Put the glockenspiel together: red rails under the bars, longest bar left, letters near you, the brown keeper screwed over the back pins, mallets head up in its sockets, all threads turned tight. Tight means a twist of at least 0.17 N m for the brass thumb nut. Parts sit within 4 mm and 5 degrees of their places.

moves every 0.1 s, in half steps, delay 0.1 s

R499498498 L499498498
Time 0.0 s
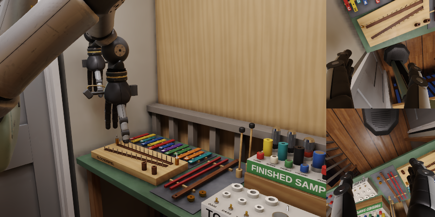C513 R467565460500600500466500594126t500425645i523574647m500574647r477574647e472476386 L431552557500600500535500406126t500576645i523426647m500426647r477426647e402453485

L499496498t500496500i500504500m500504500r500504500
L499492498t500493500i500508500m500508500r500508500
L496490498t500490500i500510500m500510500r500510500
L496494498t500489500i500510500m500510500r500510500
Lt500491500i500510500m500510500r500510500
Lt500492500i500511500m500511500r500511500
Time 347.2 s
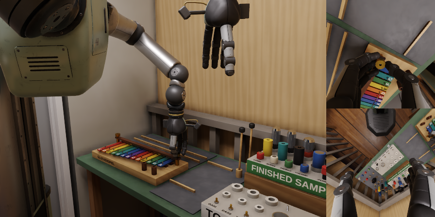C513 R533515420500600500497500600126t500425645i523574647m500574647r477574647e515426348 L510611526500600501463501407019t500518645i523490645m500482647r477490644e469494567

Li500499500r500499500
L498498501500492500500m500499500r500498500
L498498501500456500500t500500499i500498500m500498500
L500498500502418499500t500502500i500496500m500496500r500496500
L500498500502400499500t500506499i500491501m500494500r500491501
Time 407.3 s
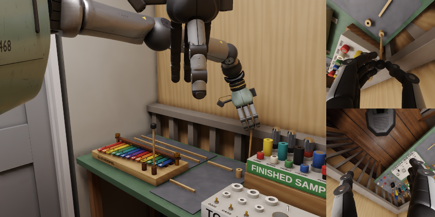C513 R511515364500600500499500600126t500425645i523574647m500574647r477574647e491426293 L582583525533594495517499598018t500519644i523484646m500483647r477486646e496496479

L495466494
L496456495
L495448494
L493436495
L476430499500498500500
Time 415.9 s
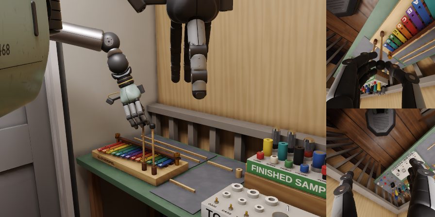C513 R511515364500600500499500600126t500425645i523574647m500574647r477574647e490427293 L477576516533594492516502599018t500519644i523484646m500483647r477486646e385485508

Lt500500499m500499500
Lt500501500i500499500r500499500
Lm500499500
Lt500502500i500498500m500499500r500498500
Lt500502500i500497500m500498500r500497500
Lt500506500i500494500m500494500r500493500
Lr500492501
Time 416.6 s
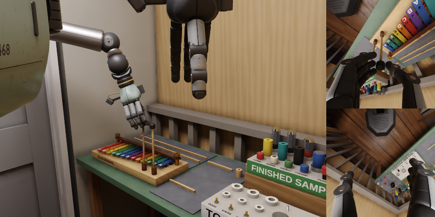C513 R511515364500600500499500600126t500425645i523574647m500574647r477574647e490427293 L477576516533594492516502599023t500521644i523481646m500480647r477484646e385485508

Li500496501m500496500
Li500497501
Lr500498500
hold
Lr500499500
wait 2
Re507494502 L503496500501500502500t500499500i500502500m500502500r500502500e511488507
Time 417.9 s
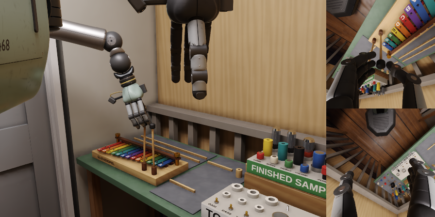C513 R511515365500600500499500600126t500425645i523574647m500574647r477574647e491426293 L479576517532595494516501599023t500522645i523481647m500481647r477481646e387483509

Lt500499500i500501500m500501500
Lt500498500r500501500
Lt500498500
Lt500499500r500501500
Lt500499500
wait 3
L496498495
L493498495
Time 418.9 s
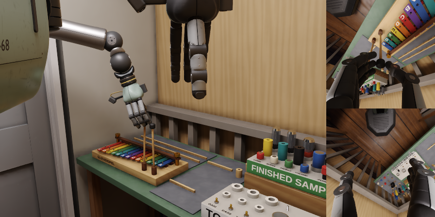C513 R511515364500600500499500600126t500425645i523574647m500574647r477574647e491426293 L479576518532595494516501599021t500520645i523482647m500482647r477482646e388483509

L489496493
L489496493
L490498495
L492498496
L495498497
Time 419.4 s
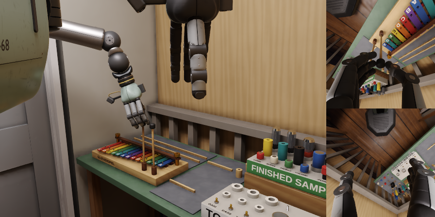C513 R511515364500600500499500600126t500425645i523574647m500574647r477574647e491426293 L477576517532595494516501599020t500520645i523482647m500482647r477482646e386483509

hold
L497498497
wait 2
Lt500502500i500498500m500498500r500498500
Lt500505500i500494500m500495500r500495500
Lt500506500i500494500m500494500r500494500
hold
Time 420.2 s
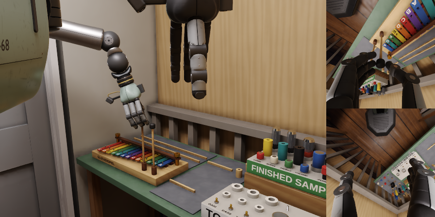C513 R511515364500600500499500600126t500425645i523574647m500574647r477574647e491426293 L477576516532595494516501599024t500521645i523480647m500480647r477480646e385483508

hold
hold
hold
hold
hold
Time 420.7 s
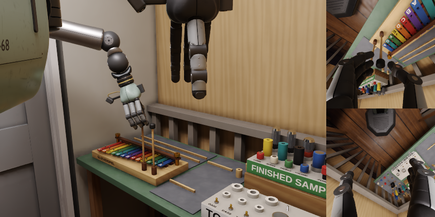C513 R511515364500600500499500600126t500425645i523574647m500574647r477574647e491426293 L477576516532595494516501599032t500526645i523476647m500476647r477476646e385483508

hold
hold
hold
hold
hold
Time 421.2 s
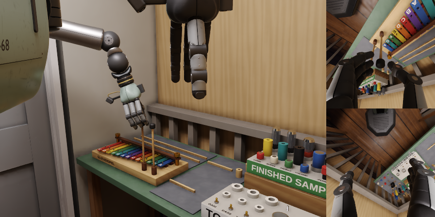C513 R511515364500600500499500600126t500425645i523574647m500574647r477574647e491426293 L477576516532595494516501599033t500526645i523476647m500476647r477476646e385483508

L493488498
L490478498501500502500
L487466500
L487456500
L496450493e493500498
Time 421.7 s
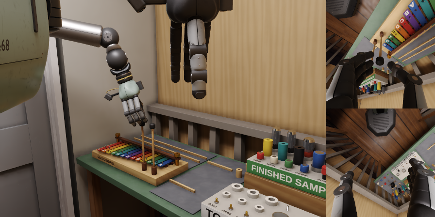C513 R511515365500600500499500600126t500425645i523574647m500574647r477574647e491426293 L475572517531595494516500599033t500526645i523476647m500476647r477476646e384482507

L510452484
L523450481
L528454477
L523466481
L512480487
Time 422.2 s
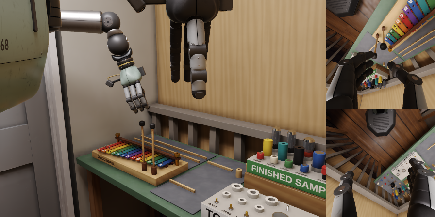C513 R511515364500600500499500600126t500425645i523574647m500574647r477574647e491426293 L479559513531595494516500599033t500526645i523476647m500476647r477476646e385480508

L502488493
L499492496
hold
hold
hold
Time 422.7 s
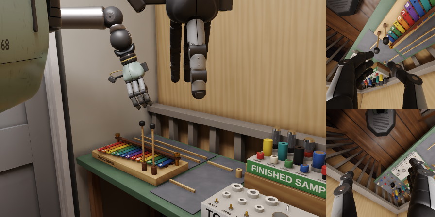C513 R511515365500600500499500600126t500425645i523574647m500574647r477574647e491426293 L481556512531595494516500599033t500526645i523476647m500476647r477476646e387480509

hold
L499498498
hold
hold
hold
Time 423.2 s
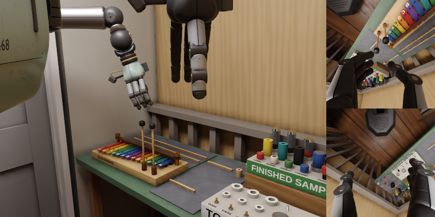C513 R511515364500600500499500600126t500425645i523574647m500574647r477574647e491426293 L481556512531595494516501599033t500526645i523476647m500476647r477476646e387480509

hold
hold
hold
hold
hold
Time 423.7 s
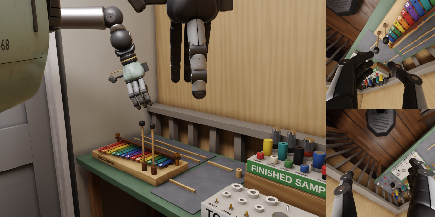C513 R511515364500600500499500600126t500425645i523574647m500574647r477574647e491426293 L481556512531595494516501599033t500526645i523476647m500476647r477476646e387480509

done
